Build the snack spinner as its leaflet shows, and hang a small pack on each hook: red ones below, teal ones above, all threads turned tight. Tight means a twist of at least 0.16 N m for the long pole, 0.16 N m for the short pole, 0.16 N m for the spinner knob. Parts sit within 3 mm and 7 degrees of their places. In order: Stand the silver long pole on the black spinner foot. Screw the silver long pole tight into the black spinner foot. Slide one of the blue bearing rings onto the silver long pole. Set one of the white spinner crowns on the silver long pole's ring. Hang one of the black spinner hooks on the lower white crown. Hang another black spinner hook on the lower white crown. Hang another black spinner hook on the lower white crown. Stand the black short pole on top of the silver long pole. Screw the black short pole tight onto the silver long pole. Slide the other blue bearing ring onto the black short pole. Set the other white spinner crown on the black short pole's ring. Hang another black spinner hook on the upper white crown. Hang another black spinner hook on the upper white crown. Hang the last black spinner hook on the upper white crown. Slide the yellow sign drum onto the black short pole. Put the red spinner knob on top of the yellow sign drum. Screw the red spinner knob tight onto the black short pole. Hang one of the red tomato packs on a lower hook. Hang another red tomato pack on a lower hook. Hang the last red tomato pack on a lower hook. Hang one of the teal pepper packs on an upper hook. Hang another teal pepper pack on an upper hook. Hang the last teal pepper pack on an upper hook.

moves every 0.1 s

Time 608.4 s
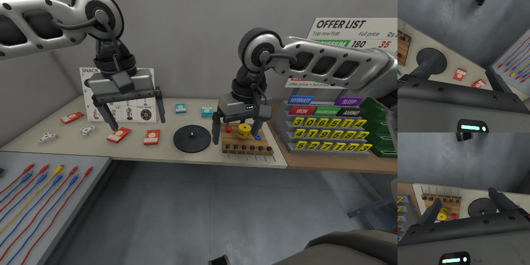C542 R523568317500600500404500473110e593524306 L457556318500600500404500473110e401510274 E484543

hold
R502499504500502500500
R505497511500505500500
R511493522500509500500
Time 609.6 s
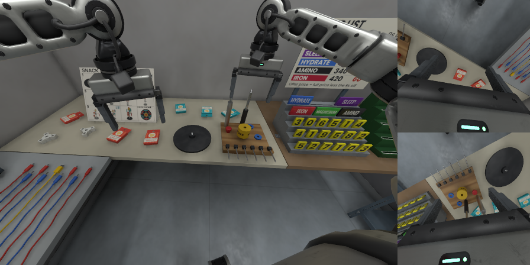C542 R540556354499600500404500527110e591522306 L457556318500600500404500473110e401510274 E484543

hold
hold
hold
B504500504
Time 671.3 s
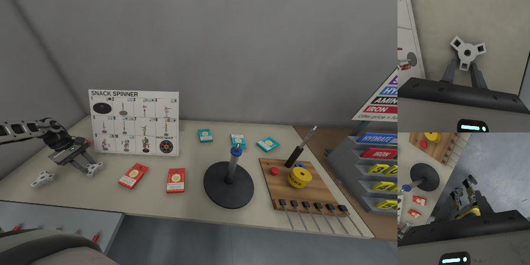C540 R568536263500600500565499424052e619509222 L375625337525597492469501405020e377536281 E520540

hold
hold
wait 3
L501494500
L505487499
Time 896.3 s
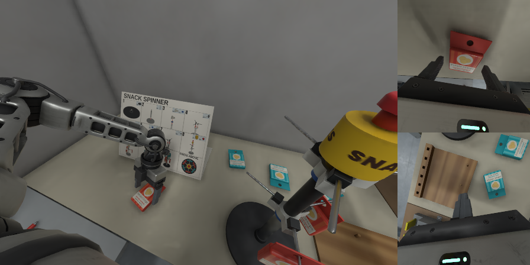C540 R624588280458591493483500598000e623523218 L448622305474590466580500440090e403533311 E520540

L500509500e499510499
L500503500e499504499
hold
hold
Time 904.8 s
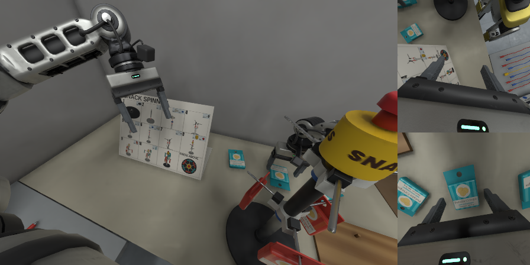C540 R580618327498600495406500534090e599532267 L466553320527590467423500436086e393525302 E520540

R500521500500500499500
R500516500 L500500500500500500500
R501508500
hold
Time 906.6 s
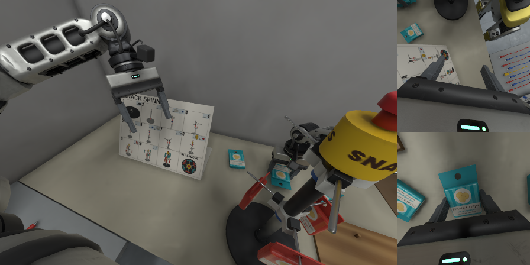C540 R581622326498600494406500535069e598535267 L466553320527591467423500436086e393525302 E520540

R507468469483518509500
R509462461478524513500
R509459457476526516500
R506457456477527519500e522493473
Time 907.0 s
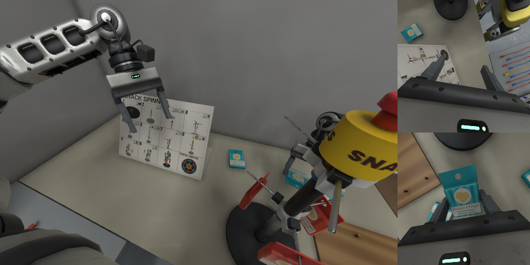C540 R584607310474592470423499564069e606531260 L466553320527591467423500436086e393525302 E520540

R503456457479527522500e524494469
R499455459481527524500
R495454461484527526500
R491454462487527528500
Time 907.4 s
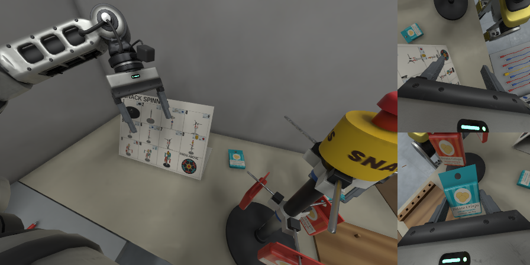C540 R584587292432565467456499590069e617529242 L466553320527591467423500436086e393525302 E520540

R489454464489527529500
R486453465492527530500
R484453466496527530500
R484454468499526529500
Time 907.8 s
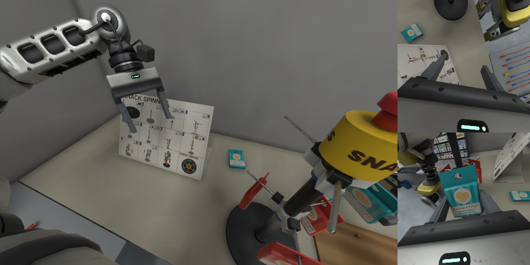C540 R578567277403526497496499600069e624532210 L466553320527591467423500436086e392525302 E520540

R486458471501524526500
R490469479502518519500
R494481487502511512500
R497491494501505506500
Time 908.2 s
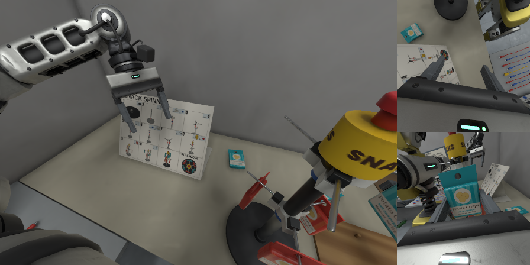C540 R573553267403497524524500597069e619534186 L466553320527591467423500436086e393525302 E520540

hold
R500500500500500501500
hold
hold
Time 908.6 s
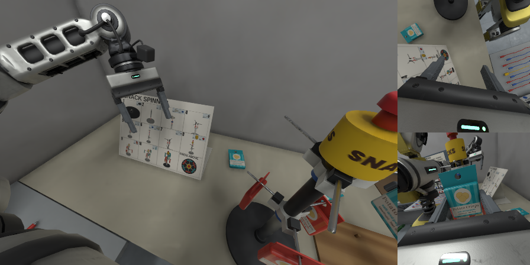C540 R573552267403494525525500597069e619534184 L466553320527591467423500436086e393525302 E520540

R499497500
R497493500500501500500
R493488501
R490485501500502500500
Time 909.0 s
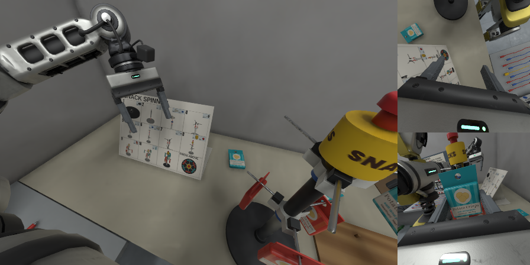C540 R571549267404494526526500596069e618534183 L466553320527591467423500436086e393525302 E520540

R489488501
R489493502
R489497503
R488499504
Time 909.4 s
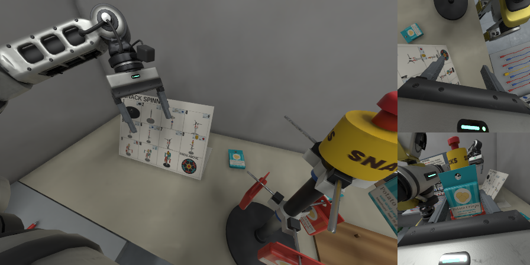C540 R566545268404494528528500596069e618534182 L466553320527591467423500436086e393525302 E520540

R487501504
R487501503500501500500
R488502503
R489502503
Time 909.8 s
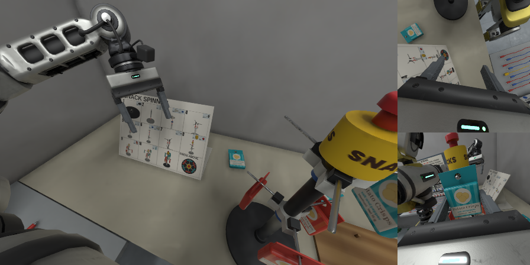C540 R561546270404494528528500596069e619534184 L466553320527591467423500436086e393525302 E520540

R492503502
R497503501
hold
hold
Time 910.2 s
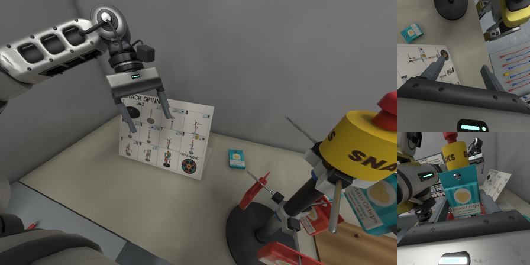C540 R559547270404494528528500596069e619534185 L466553320527591467423500436086e393525302 E520540

R500500500500500500517
hold
hold
hold
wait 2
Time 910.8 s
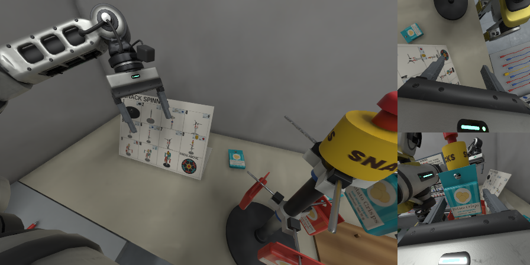C540 R558547270404494528528500596086e619534185 L466553320527591467423500436086e393525302 E520540

R506501498
R513501497500498498500
R523499499498492489500
R530496502496484480500
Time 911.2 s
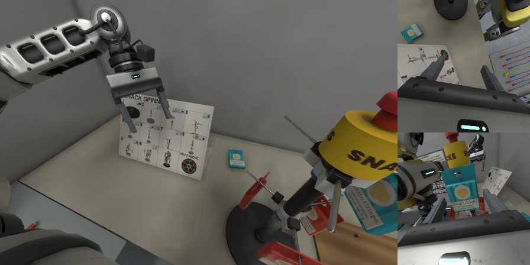C540 R564547269403501523523499597086e619533186 L466553320527591467423500436086e393525302 E520540

R525493504497476472500
R515490506499470468460e511480560 Le501500500
R505488508503467467460e505469568
R499486509507466467460e497465567
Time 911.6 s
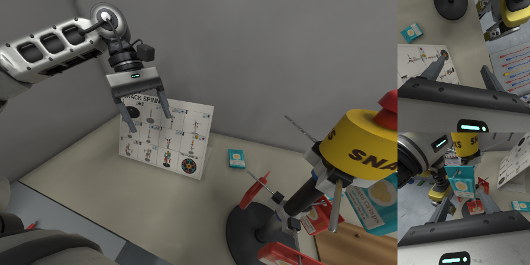C540 R572542272413545483480499598053e623525209 L466552320527591467423500436086e393525302 E520540

R494486510511466469460e490465559
R491486509515468471460
R489489500514476478485
R488492490510486486500
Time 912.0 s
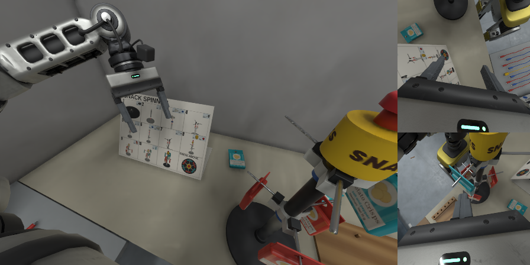C540 R569537274453581464438500579000e619512229 L466553320527591467423500436086e393525302 E520540

R490496481505497493500
R491499475501505498500
R490500474500511500500
R488500475500514501500
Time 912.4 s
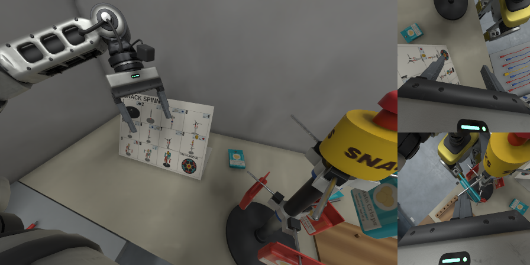C540 R564536265458585469442500581000e620512221 L466552320527591467423500436086e393525302 E520540

R485500476500515501500
R483500478500515500500
R480499481499515500500
R478499484499515501500
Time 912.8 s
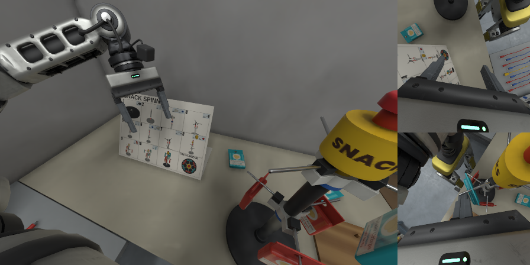C540 R556536255452585480462500593000e622515211 L466552320527591467423500436086e393525302 E520540

R476500486500515501500e499499485
R474500489500516500500
R473500492500516500500
R475500495500515501500
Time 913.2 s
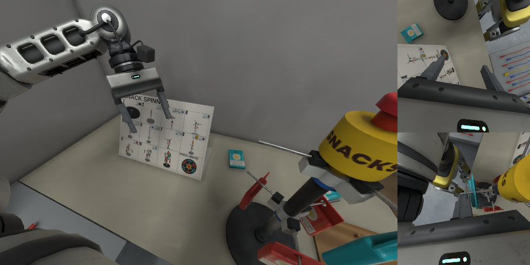C540 R545537250448585493486500599000e622514206 L466553320527591467423500436086e393525302 E520540

R485499499500511501500
R496499500500506501500
R502500501500503500500
R503500501
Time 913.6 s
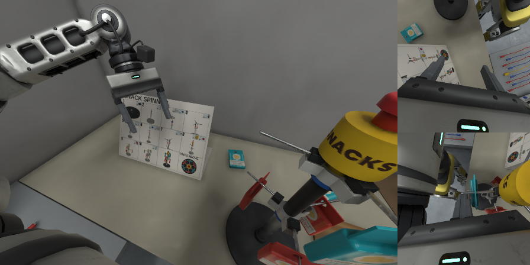C540 R542536250447585499497500600000e621514205 L466553320527591467423500436086e392525302 E520540

hold
R501500500
hold
hold
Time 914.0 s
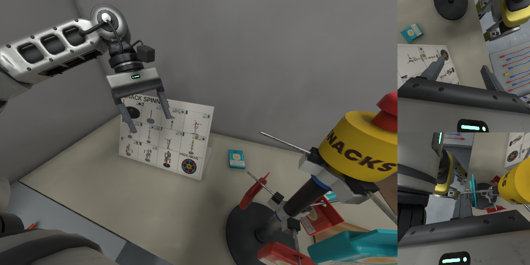C540 R542536250447585499498500600000e621514205 L466553320527591467423500436086e393525302 E520540

hold
R504494500
R509486500
R515475501
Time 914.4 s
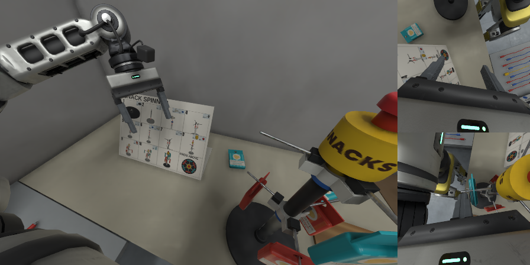C540 R544533250447585499498500600000e621514204 L466553320527591467423500436086e393525302 E520540

R522466502500501500500
R527466506500504499500
R530473512500509497500
R535492526498522492500e498494499
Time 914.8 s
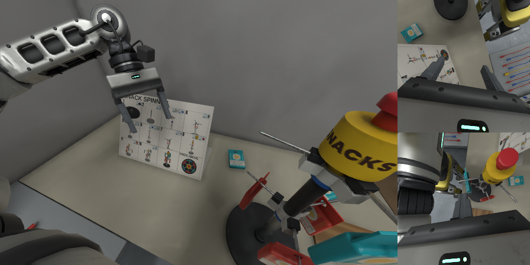C540 R556519253449586503505500600000e621513204 L466553320527591467423500436086e393525302 E520540

R540512538497534488540e499497499
R539529539495539487540e501503501
R536542534494540487540e501504500
R532550530492541488540
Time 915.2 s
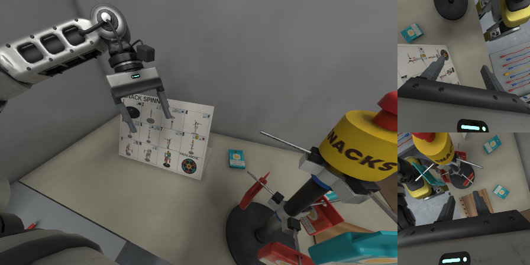C540 R572530268472594518557501582043e621512204 L466553320527591467423500436086e393525302 E520540

R530552527491541490540
R529554526489540491518
R528554524488540493500
R527554524488540495500
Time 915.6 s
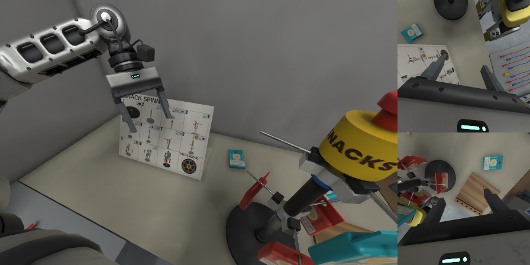C540 R585553280494599511594502534090e621513211 L466553320527591467423500436086e393525302 E520540

R527554523487540496500e498498531
R526554523486540499500e496499535
R524553523487541501500
R523554523487541503500
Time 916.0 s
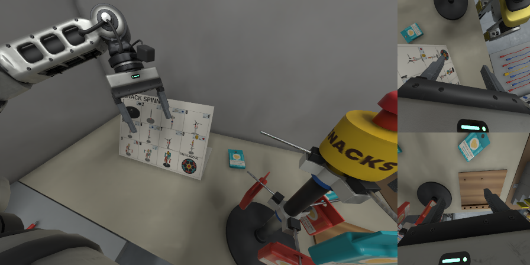C540 R597576290497600492596501473090e620514226 L466553320527591467423500436086e393525302 E520540

R522554523488540505500
R521553524489540507500
R521552525491540508500
R520551525493538509500
